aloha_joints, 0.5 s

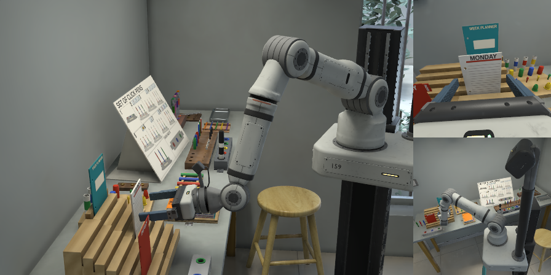R joints 22 62 97 54 -66 -18, 639 -406 913, 34 -93 -17, -94 -34 0, 110. Torso joints 554. Base. Camera 1723 303 1531, -85 -43 -32, -45 89 0
[0.377, 1.076, 1.685, 0.937, -1.156, -0.311, 1.00, 0.554, 0.000, 0.000, 0.000]

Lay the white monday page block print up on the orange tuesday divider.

[0.409, 1.120, 1.613, 0.914, -1.128, -0.328, 1.00, 0.554, 0.000, 0.000, 0.000]
